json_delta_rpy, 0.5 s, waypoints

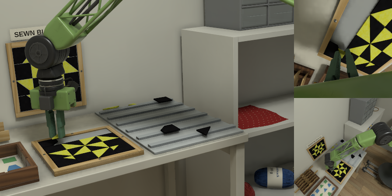R 1027 219 30, 0 0 -100, -98 -20 0, 16. Base. Camera 241 1071 442, 49 -83 -27, -87 -49 -5

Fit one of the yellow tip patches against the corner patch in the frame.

{"arm": {"position": {"x": 0.9, "y": -0.2, "z": -5.3}, "rotation": {"roll": 0.0, "pitch": -0.1, "yaw": 0.0}, "grip": 0.11}, "base": {"forward": 0.1, "left": 0.0, "turn_left": 0.0}}
